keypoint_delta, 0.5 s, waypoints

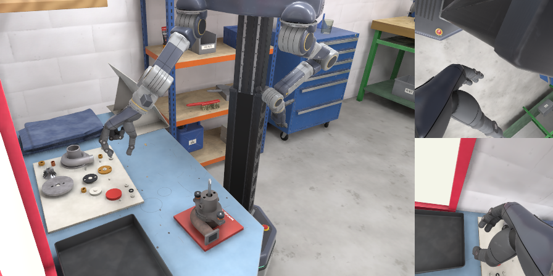R -242 540 836, -1 97 -23, -99 -3 -10, 37, tips 15 21 124, 23 73 125, 6 72 125, -10 41 66, -21 39 59. L 396 680 1440, 73 14 67, 27 -96 -10, 96, tips 15 12 123, 21 -106 124, 4 -106 125, -13 -107 122, -28 -104 102. Base. Camera 869, 2 50 86, 100 -3 0

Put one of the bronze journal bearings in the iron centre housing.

R397490566457494461472493510t500500500i500500500m500500500r500500500l500500500 L500500500 B500500500
